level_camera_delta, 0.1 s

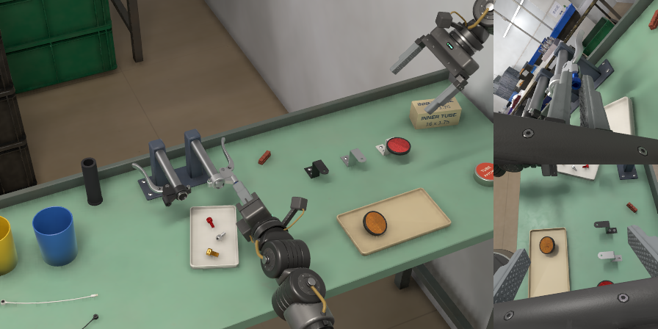R 336 1012 1308, -69 68 -25, -47 -16 87, 110. L -9 1195 1199, -40 4 92, 40 91 13, 11. Camera 1305, 0 68 73, 100 0 0

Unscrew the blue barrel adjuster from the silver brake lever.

R500500499500500500500 L501501499496501506510
